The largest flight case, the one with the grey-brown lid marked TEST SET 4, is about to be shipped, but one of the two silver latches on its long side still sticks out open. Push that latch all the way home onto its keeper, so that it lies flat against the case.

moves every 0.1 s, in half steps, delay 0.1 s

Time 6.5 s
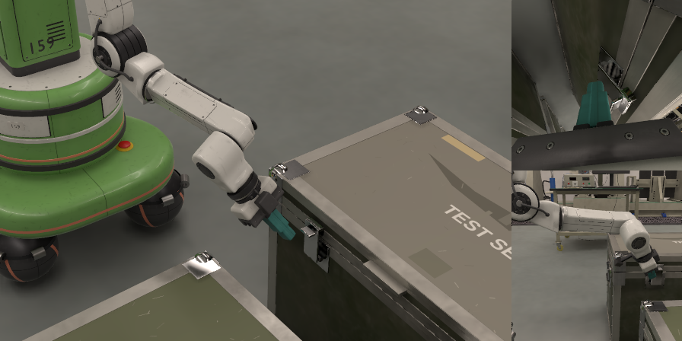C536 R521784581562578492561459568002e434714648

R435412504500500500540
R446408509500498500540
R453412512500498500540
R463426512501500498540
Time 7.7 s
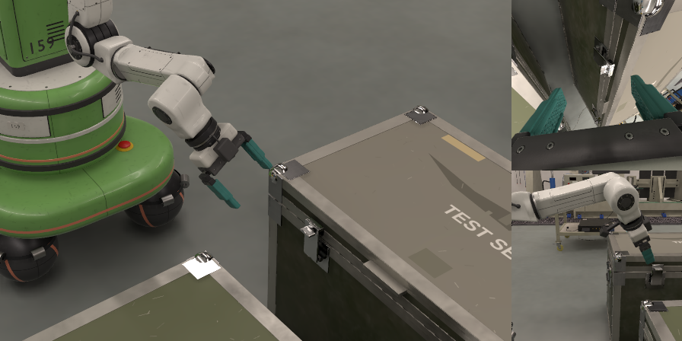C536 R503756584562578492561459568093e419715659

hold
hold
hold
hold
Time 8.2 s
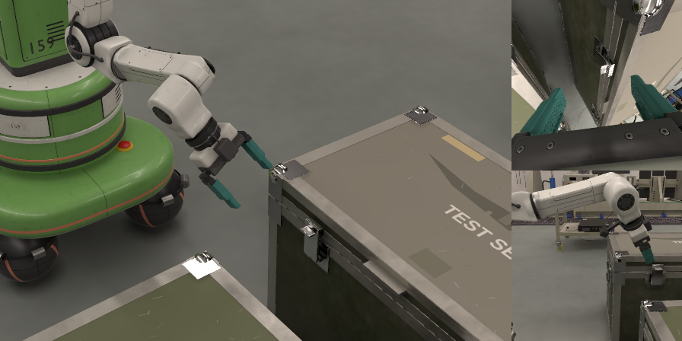C536 R503756584562578492561459568093e419715659

hold
hold
hold
hold
hold
hold
hold
hold
hold
hold
hold
R502498501
done
